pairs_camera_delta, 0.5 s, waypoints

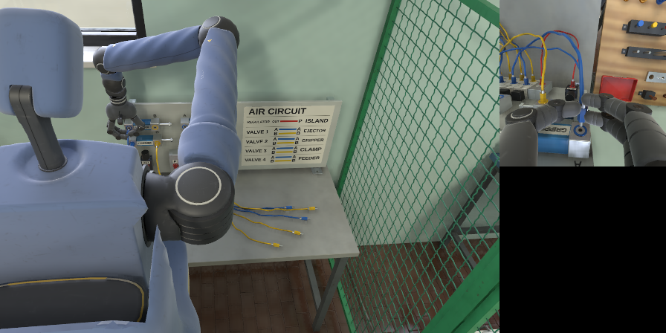R -498 -126 1536, -6 66 74, -99 6 -13, 2, tips 0 -14 159, 15 7 161, -15 14 162. Base. Camera 1289, 5 -74 -68

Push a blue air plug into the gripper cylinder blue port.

position x=-1 y=-13 z=+11 grip=-2 thumb thumb_x=+0 thumb_y=+16 thumb_z=-10 index index_x=+0 index_y=-14 index_z=-9 middle middle_x=+0 middle_y=-15 middle_z=-9 | base forward=+0 left=+0 turn_left=+0.0
